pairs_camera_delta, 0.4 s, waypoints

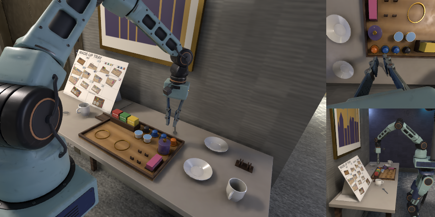R 38 55 791, -11 89 45, -96 -21 19, 19. Base. Camera 521, 10 -88 -46

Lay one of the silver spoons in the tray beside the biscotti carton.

position x=+27 y=-9 z=+87 rotation rx=+1.1 ry=-6.5 rz=-3.5
